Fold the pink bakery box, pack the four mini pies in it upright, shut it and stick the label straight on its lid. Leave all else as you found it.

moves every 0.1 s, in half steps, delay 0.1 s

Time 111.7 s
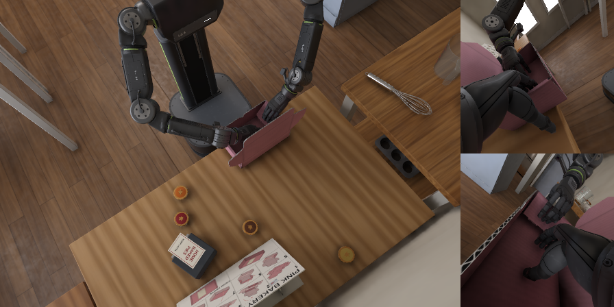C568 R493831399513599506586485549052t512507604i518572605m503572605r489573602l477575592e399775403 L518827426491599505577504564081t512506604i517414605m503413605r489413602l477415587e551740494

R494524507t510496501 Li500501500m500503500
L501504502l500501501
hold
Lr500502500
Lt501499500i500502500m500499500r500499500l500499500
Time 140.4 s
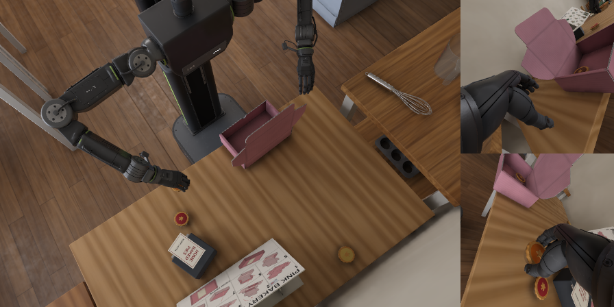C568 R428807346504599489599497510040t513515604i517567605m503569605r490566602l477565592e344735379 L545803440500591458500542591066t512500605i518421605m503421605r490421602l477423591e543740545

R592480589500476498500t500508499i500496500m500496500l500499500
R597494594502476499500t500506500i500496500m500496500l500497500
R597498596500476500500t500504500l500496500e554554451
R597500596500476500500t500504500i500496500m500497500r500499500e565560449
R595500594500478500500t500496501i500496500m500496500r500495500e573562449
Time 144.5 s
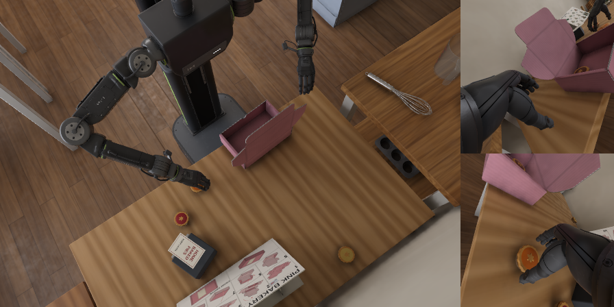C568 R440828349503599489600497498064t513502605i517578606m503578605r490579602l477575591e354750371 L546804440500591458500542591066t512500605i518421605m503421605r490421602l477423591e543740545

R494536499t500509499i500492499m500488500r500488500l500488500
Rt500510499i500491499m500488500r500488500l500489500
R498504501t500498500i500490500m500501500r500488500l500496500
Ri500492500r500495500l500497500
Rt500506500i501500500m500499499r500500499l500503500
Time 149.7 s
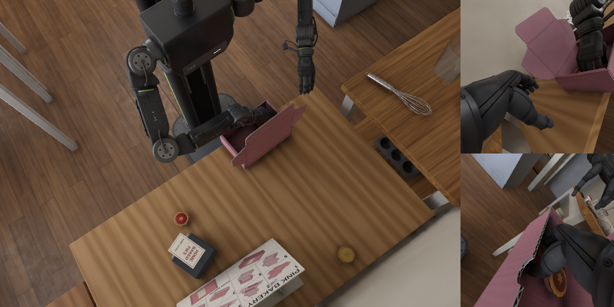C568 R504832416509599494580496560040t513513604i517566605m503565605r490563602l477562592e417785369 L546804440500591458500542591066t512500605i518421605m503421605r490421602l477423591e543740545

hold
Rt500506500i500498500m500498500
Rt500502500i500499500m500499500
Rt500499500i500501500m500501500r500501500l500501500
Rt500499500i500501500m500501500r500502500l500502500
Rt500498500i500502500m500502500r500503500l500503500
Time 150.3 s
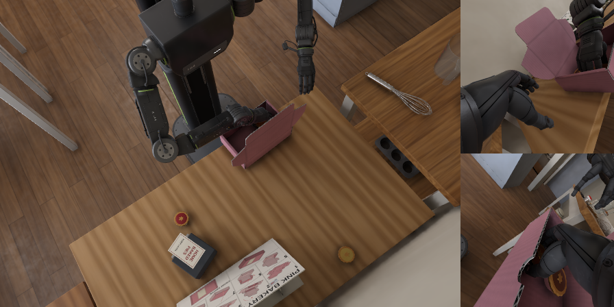C568 R504832416509599494580496560042t513512604i517567605m503567605r490563602l477563592e417785369 L546804440500591458500542591066t512500605i518421605m503421605r490421602l477423591e543740545

Rt500498500i500503500m500503500r500503500l500503500
Rt500494500i500506500m500506500r500507500l500507500
Rt500489500i500510500m500510500r500513500l500512499
Rt500485500i500514500m501515500r500517500l500515497
R496500499t500486499m501514500r500515500l500513495
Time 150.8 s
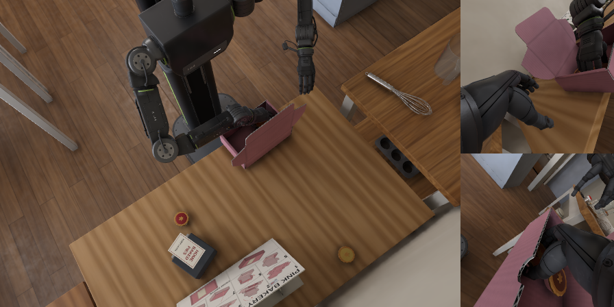C568 R504832416509599494580496560060t513503605i517576605m503575605r490575602l477575592e417785369 L546804440500591458500542591066t512500605i518421605m503421605r490421602l477423591e543740545

Ri500506500r500510500l499509496
Ri501505500
Rl499504498
hold
hold
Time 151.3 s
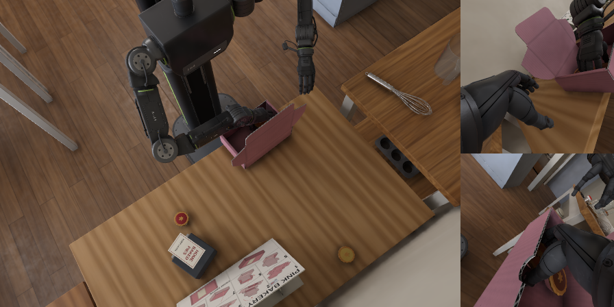C568 R504832416509599494580496560081t513492603i518588605m504587605r490587602l476587587e417785369 L546804440500591458500542591066t512500605i518421605m503421605r490421602l477423591e543740545

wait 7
R498492501
R498454501
R498412500e514462475
R493382496m500501500
R484376488
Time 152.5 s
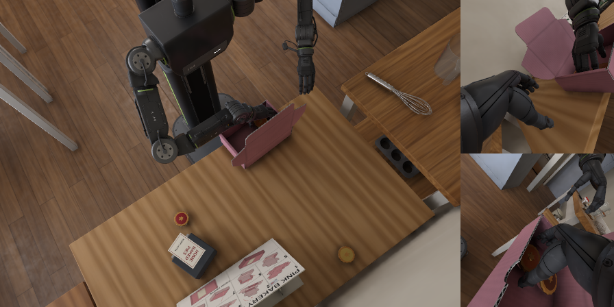C568 R504821416509599494580496560081t513492603i518588605m504587605r490587602l476587586e418780366 L546804440500591458500542591066t512500605i518421605m503421605r490421602l477423591e543739545

R460396468
R434424448
R411458430
R400480419
R396494417
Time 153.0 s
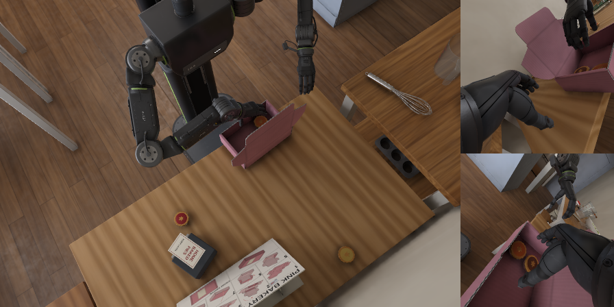C568 R491805405510599493580496560081t513492603i518588605m504588605r490587602l476587586e404770358 L546804440500591458500542591066t512500605i518421605m503421605r490421602l477423591e543739545

R394500416
R394502416500502502500
R395502414500508502500
R395502414500516502500
R397502415500522500500
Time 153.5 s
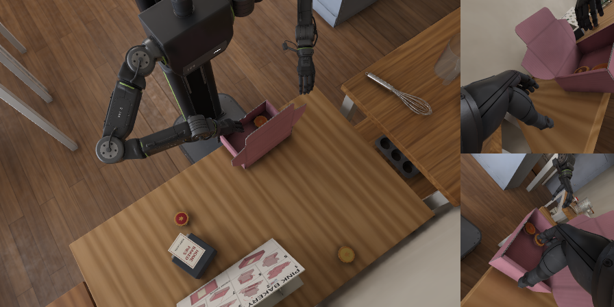C568 R469805388509599493582496557081t513492603i518588605m504588605r490587602l476587586e374759361 L546804440500591458500542591066t512500605i518421605m503421605r490421602l477423591e543739545

R399504411500524500500
R407504407500526502500
R417506397500526502500
R429508391500526502500
R438510385500528500500
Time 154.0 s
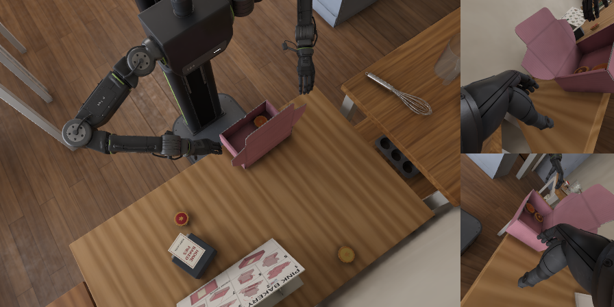C568 R449807367508599492591496540081t513492603i518588605m504588605r490587602l476587586e355747370 L546804440500591458500542591066t512500605i518421605m503421605r490421602l477423591e543739545

R443512382500528500500
R446512379500528500500
R448512379500526502500
R448512379498526501500
R449516382498526501500
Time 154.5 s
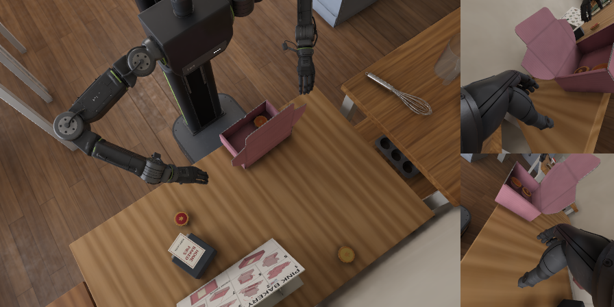C568 R438809342506599491598496522081t513492603i518588605m504588605r490587602l476587586e352744372 L546804440500591458500542591066t512500605i518421605m503421605r490421602l477423591e543739545

R450528386498528500500
R453542391498528500500
R457562400498528501500
R463576413498526501500e531534481
R476560443
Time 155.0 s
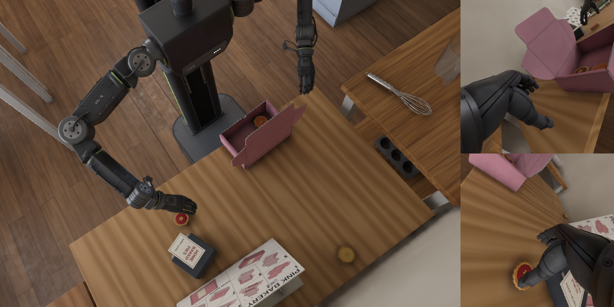C568 R428819319504599490600496502081t513492603i518588605m504588605r490587602l476587586e355749370 L546803440500591458500542591066t512500605i518421605m503421605r490421602l477423591e543739545

R488532473
hold
hold
hold
hold
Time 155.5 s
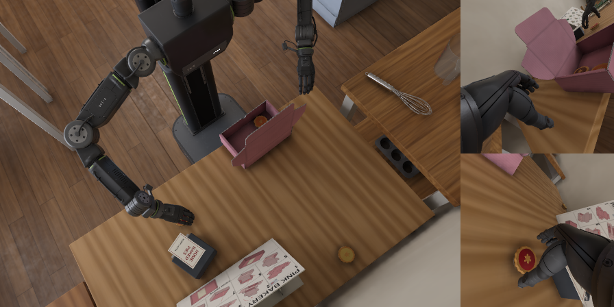C568 R426823315503599489600497498081t513492603i518588605m504588605r490587602l476587586e357750369 L545803440500591458500542591066t512500605i518421605m503421605r490421602l477423591e543739545

R500500500
R500502500t500507501i500497501m500497500r499497500l500498501
R498516500t500512501i500491500m500491500r499491500l500494503
R496534501t499515501i500488500m500488500r500488500l500491504
R494548499t499513500i500490499m500488500r500488500
R494550499500502500500t500512500i500490500m500488500r500488500l501493502
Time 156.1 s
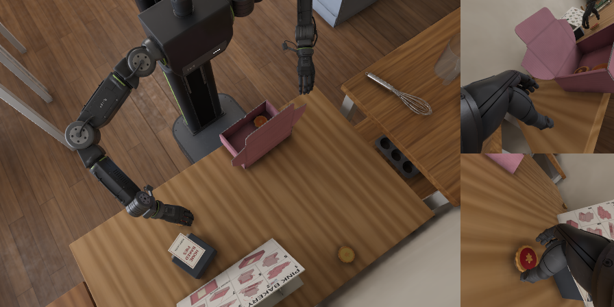C568 R426827315503599489600497498060t513504605i518577605m504578605r489577602l476580590e358753368 L546803440500591458500542591066t512500605i518421605m503421605r490421602l477423591e543739545

R496536499t500513500i500487500m500488500r500488500l500490501
Rt500505500i500498500m499500500r500496500l500493501
Rt500510499i499499500m500501500
Rt500512499i499500500m500501500
Rt500509499i500497500r500498500
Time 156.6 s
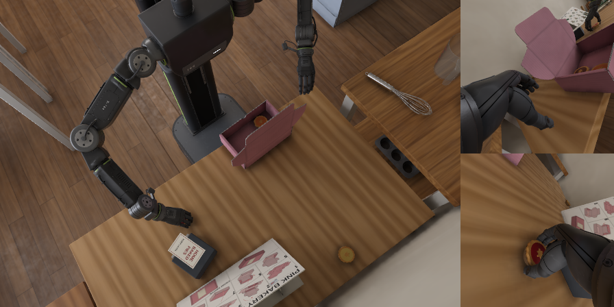C568 R425833314503599489600496498047t513513604i518572605m503573605r489568602l477570592e360755368 L546804440500591458500542591066t512500605i518421605m503421605r490421602l477423591e543739545

Ri500494500m500497500l500499500
Rt500507499m500496499l500498500
R500498502i500494500r501497500
Rt500508499
Rm500498500r500497500
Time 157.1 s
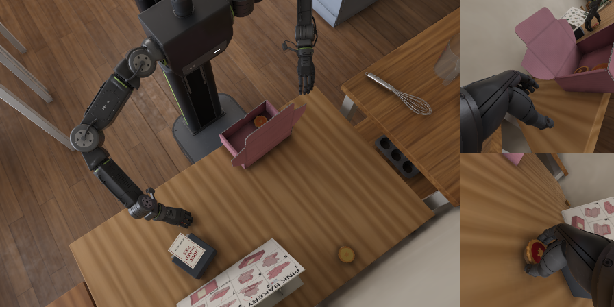C568 R425833315503599489600497498044t513514604i518570605m503571605r489567602l477568592e360755368 L546804440500591458500542591066t512500605i518421605m503421605r490421602l477423591e543739545

hold
hold
hold
Rt500508499i499495500m500497500r501497499l500499500
hold
hold
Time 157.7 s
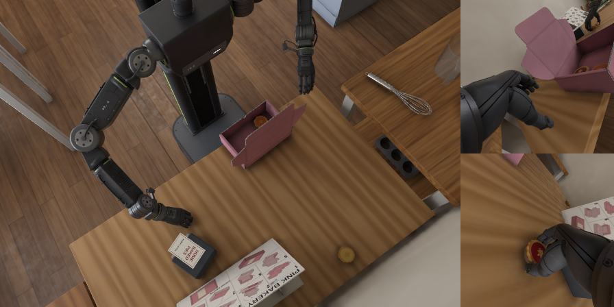C568 R425833315503599489600497498042t513515604i518569605m503570605r489565602l477568592e360755368 L546804440500591458500542591066t512500605i518421605m503421605r490421602l477423591e543739545

hold
hold
R500498502
R501498504
Rt500509499i500495500l500499500
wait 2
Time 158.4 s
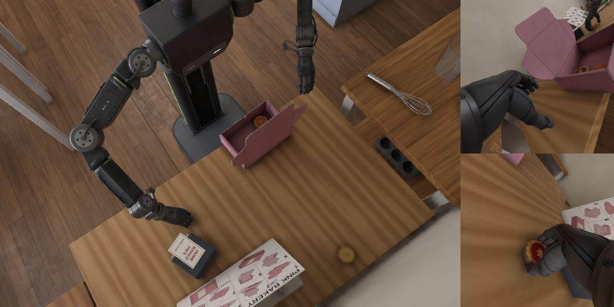C568 R425833315503599489600497498041t512515604i517568606m503569605r490565602l477567592e360755368 L546804440500591458500542591066t512500605i518421605m503421605r490421602l477423591e543739545

R498456500500498500500
R500412502500496500500
R501378504500490500500
R505374515500482500500
R520390537500478500500
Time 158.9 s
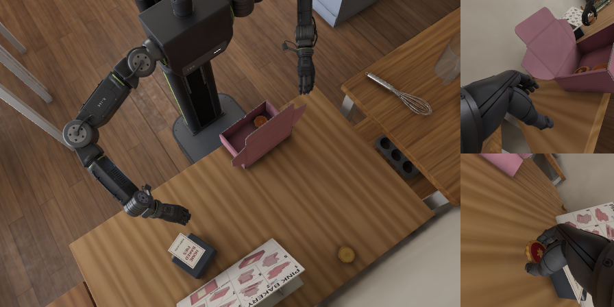C568 R426816316504599489600497503040t512516604i517568606m503569605r490565602l477566592e355748369 L545803440500591458500542591066t512500605i518421605m503421605r490421602l477423591e543739545

R536416566502476500500
R553450590502476500500
R560476606502476500500
R565492611500476498500
R566498614500476498500
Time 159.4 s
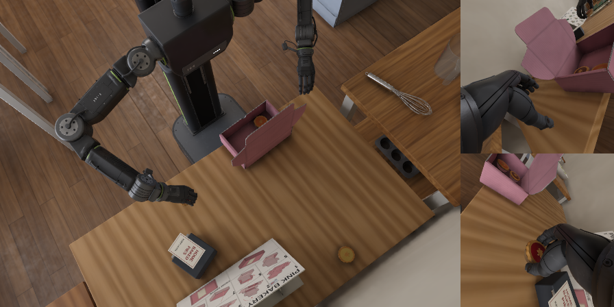C568 R436805333505599490598497520040t512516604i517568606m503569605r490564602l477566592e353744371 L546804440500591458500542591066t512500605i518421605m503421605r490421602l477423591e543739545

R566500616502476499500
R566500616502476500500e522510483
R566500614502476500500e527516480
R570500613500476498500
R576500606500476498500
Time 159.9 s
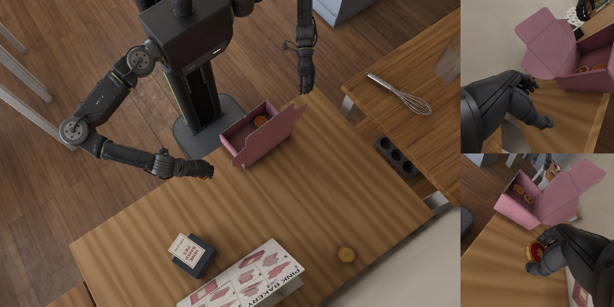C568 R451806356506599491593497536040t512516604i517568606m503569605r490564602l477566592e358747368 L546804440500591458500542591066t512500605i518421605m503421605r490421602l477423591e543740545

R582500599500476498500
R592500589500476500500
R600500581502476500500
R607500572500476500500
R609500568500478498500e622542471
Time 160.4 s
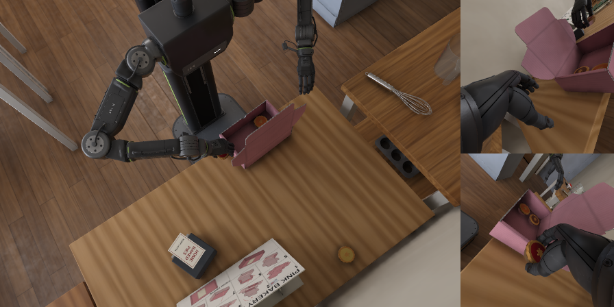C568 R472806375507599493585497552040t512516604i517568606m503569605r490564602l477566592e376758359 L546804440500591458500542591066t512500605i518421605m503421605r490421602l477423591e543740545

R609504568500482498500e624540479
R604516565500488498500e622536489
R586546553i501496499r499499500l500499500
R563578539
R536606523500498498500
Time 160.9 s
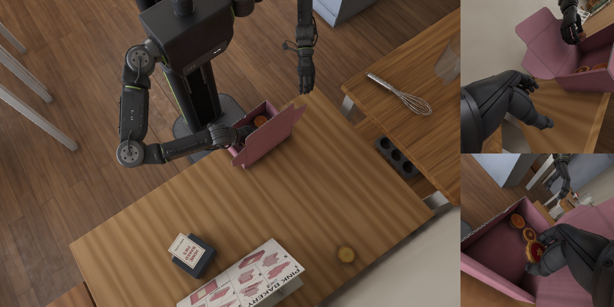C568 R493813387508599494580497560039t512516604i518568605m503569605r489564602l477566592e399767357 L546804440500591458500542591066t512500605i518421605m503421605r490421602l477423591e543740545

R514614511t500508499i500495500m500497500r500498500l500499500
R499598504
R496570501
R496538499
R496516499
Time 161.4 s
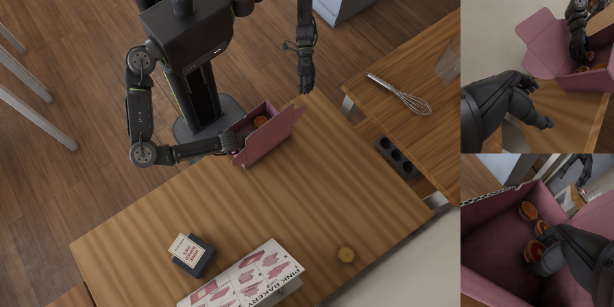C568 R495831388509599494580497560039t512516604i519568605m503568605r489564602l477565592e402775361 L546804440500591458500542591066t512500605i518421605m503421605r490421602l477423591e543739545

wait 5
R498500500
hold
R496500499
hold
hold
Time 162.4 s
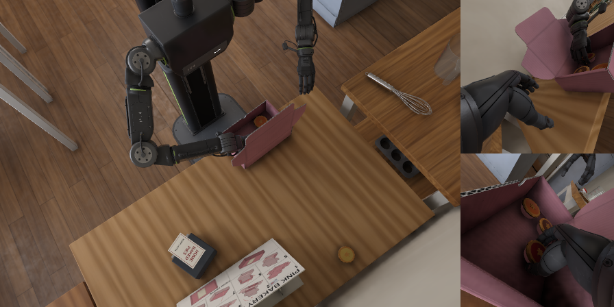C568 R495832388509599494580496560039t512516604i518567605m503568605r489564602l477565592e402775361 L546804440500591458500542591066t512500605i518421605m503421605r490421602l477423591e543739545

hold
Rt500506499i499496500m500499500
Rt500502500i500499500r500499500
Rt500499500i500501500m500501500r500501500l500501500
Rt500499500r500502500l500502500
Rt500498500i500502500m500502500r500503500l500503500
Rt500498500i500503500m500503500r500503500l500503500
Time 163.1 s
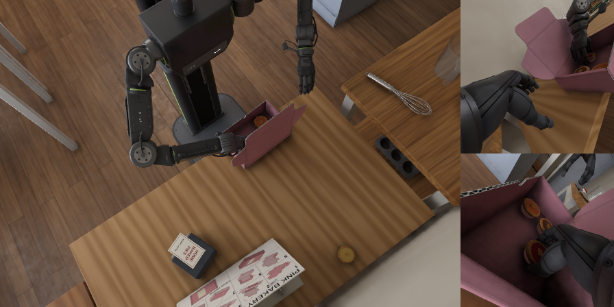C568 R494832388509599494580496560043t512514605i518569605m503570606r489566602l477567592e402775361 L546804440500591458500542591066t512500605i518421605m503421605r490421602l477423591e543739545

Rt500493500i500506500m500506500r500507500l500507500
Rt500487500i500510500m500510500r500512500l500509499
Rt500483500i500514500m500514500r501514500l500511497
Rt501486500i499509500m500511500r501512500l500509497
Ri499505499m500505499r500508500
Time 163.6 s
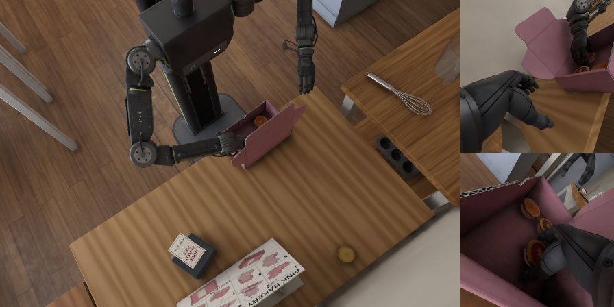C568 R494832388509599494580496560076t512497605i518585606m503585606r490581602l477580589e402775361 L546804440500591458500542591066t512500605i518421605m503421605r490421602l477423591e543739545

Rr500504500l500503499
Rt500499500i500501500l500503499
hold
hold
hold
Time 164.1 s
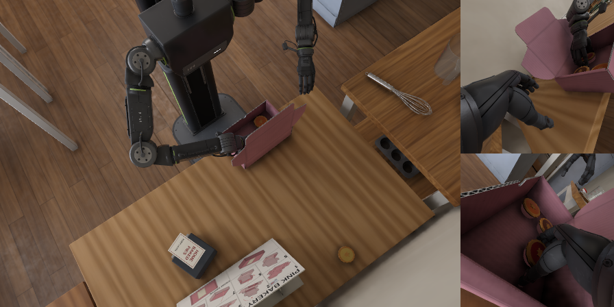C568 R494832388509599494580496560079t513494604i518586605m503585605r489585602l477584588e402775361 L546804440500591458500542591066t512500605i518421605m503421605r490421602l477423591e543739545

R498492500
R498454500
R498412500500502500500
R492380498500506500500
R483376494500514500500
R455396481500526500500
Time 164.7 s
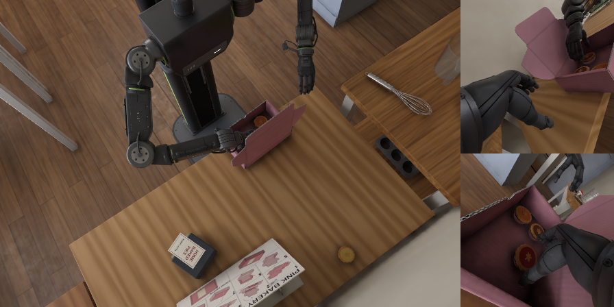C568 R494818387509599494581496558079t513493604i518586605m503585605r489585602l477584588e400769358 L546804440500591458500542591066t512500605i518421605m503421605r490421602l477423591e543739545

R428422467500536500500e416450489
R402454455500544500500
R388476450500546500500
R385490447500548500500
R383494446501548502500
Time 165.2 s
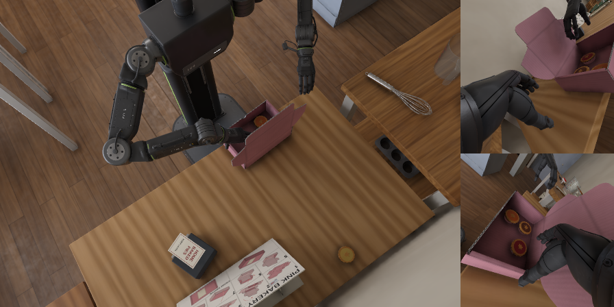C568 R477804380508599491594496534079t513493604i518586605m503585605r489585602l477584588e377759359 L546804440500591458500542591066t512500605i518421605m503421605r490421602l477423591e543739545

R384496444501548502500
R384494444500546502500
R385490447500546500500
R385488447500546500500
R385486449500548502500
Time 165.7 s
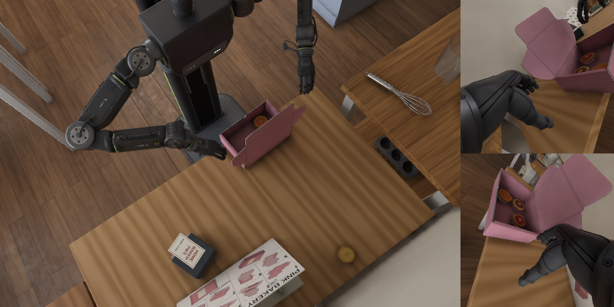C568 R453803368504599489600496499079t513493604i518586605m503585605r489585602l477584588e352745371 L546804440500591458500542591066t512500605i518421605m503421605r490421602l477423591e543739545

R385486449500548502500
R385484447500546502500
R385486447500546500500
R385486447500546500500e454430582
R385484447500548500500
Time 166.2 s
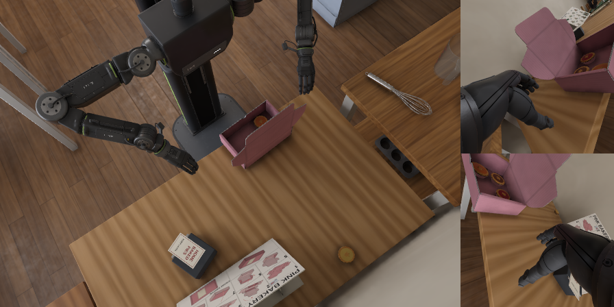C568 R428800357500599489594496465079t513493604i518586605m503585605r489585602l477584588e339726388 L546804440500591458500542591066t512500605i518421605m503421605r490421602l477423591e543739545

R385484449500548502500
R390486450500544502500
R422490466500532502500
R459494482
hold
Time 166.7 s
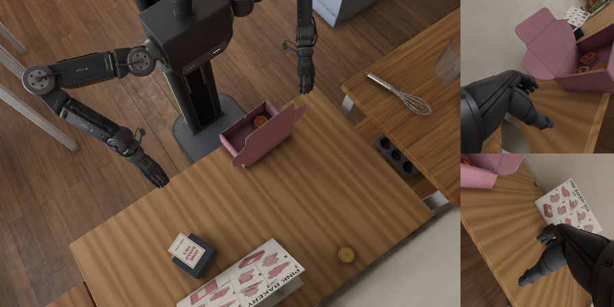C568 R406797348496599490579496439079t513493604i518586605m503585605r489585602l477584588e335717401 L545803440500591458500542591066t512500605i518421605m503421605r490421602l477423591e543740545

hold
hold
hold
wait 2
R501500502
hold
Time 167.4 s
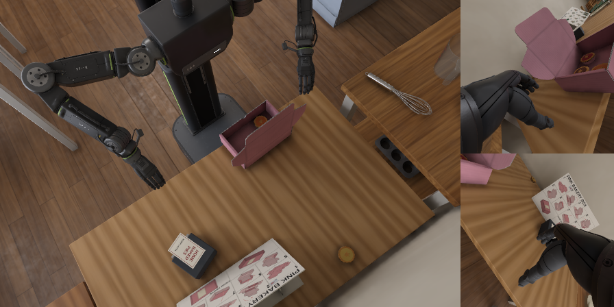C568 R406797347496599490578497438079t513493604i518586605m503585605r489585602l477584588e335717401 L545803440500591458500542591066t512500605i518421605m503421605r490421602l477423591e543740545

hold
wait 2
B502498506
B505496516
B509492529
B513489540
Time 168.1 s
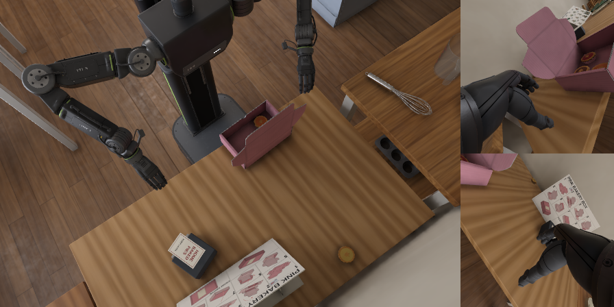C568 R410797345496599489580497440079t513493604i518586605m503585605r489585602l477584588e338717394 L546803442501591458497543590066t512500605i518421605m503421605r490421602l477423591e539740547

B516487550
B519485559
B522483568
B524481574
B525480578
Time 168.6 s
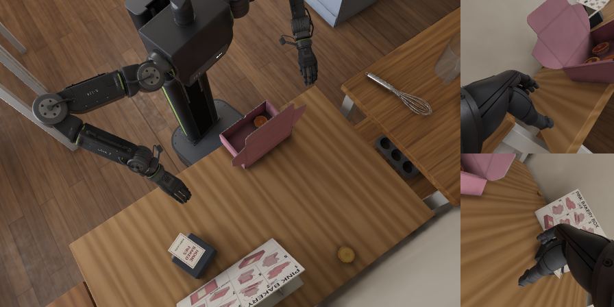C568 R437797330498599489591497458079t513493604i518586605m503585605r489585602l477584588e358717361 L550803453510591459479542588066t512500605i518421605m503421605r490421602l477423591e521740555

B526480581
B527480582
B527480581
B525480577
B523481572
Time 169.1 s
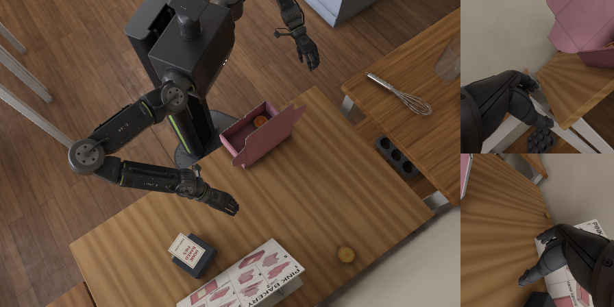C568 R479797319502599489599497486079t513493604i518586605m503585605r489585602l477584588e394717326 L552803470521591463454542578066t512500605i518421605m503421605r490421602l477423591e495740559

B521483566
B519485558
B515488548
B512491537
B508493525
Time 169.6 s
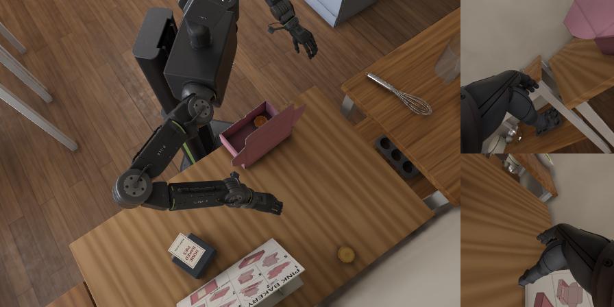C568 R511797319504599490600497507079t513493604i518586605m503585605r489585602l477584588e424717309 L551804481528591469439542567066t512500605i518421605m503421605r490421602l477423591e477740557

B504496513
hold
R498498501
hold
hold
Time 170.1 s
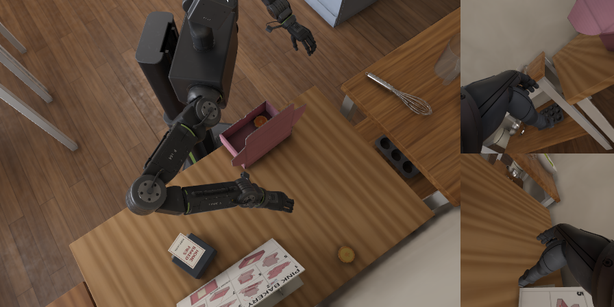C568 R516797320504599489599497511079t513493604i518586605m503585605r489585602l477584588e428717308 L550803484530591470436542564066t512500605i518421605m503421605r490421602l477423591e475740557

hold
hold
hold
R505500497500502500500
R531506482500514500500
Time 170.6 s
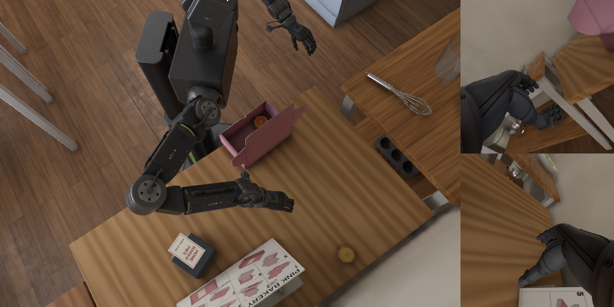C568 R516797319504599489599497510079t513493604i518586605m503585605r489585602l477584588e428718307 L550803484530591470436542565066t512500605i518421605m503421605r490421602l477423591e475740557

R563512465500530500500
R589518453500540500500
R600520447500544500500
R600520447499546498500
R600520447499546498500
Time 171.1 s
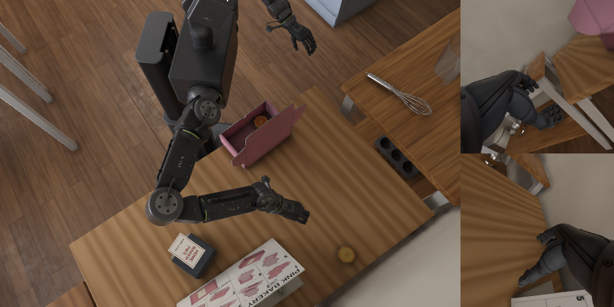C568 R533801310501599490599498485079t513493604i518586605m503585605r490585602l477584588e441730301 L550803483530591470436542565066t512500605i518421605m503421605r490421602l477423591e475740557

R598518447499546498500
R598520447498546500500
R598518447498546500500
R598520447498546500500
R598524447499546498500
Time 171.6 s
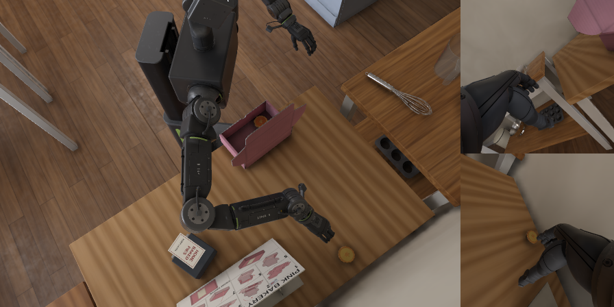C568 R554805298497599490588498453079t513493604i518586605m503585605r490585602l477584588e462743299 L550803484530591470436542565066t512500605i518421605m503421605r490421602l477423591e475740557

R594530448499546498500
R589542451499544498500e608546531
R581556453496538499500e604546538
R572572455496526499500
R561578459
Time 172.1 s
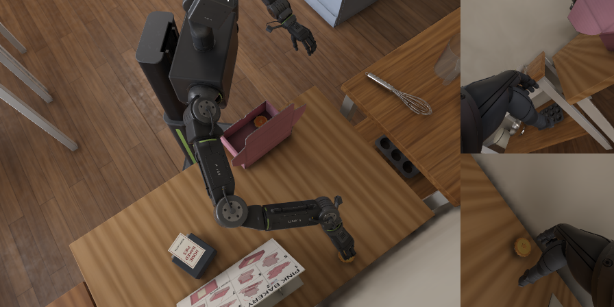C568 R572815287494599491571498429079t513493604i518586605m503585605r490585602l477584588e484754305 L550804484530591470436542565066t512500605i518421605m503421605r490421602l477423591e475740557

R539558472
R518530486
R503508495
hold
hold
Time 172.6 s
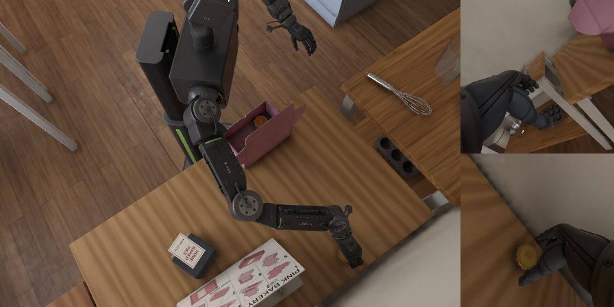C568 R577823283494599490569497428079t513493604i518586605m503585605r490585602l477584588e491758309 L550803484530591470436542565066t512500605i518421605m503421605r490421602l477423591e474739557

hold
R501518496t500505500i500496500m500493500r500495500l500495502
R501538494t500511500i500491500m500488500r500489500l500490504
R502552492t500511500i500490500m500487501r500488500l500488503
R502552492t500510499i500490499m500488500r500489500l499488501
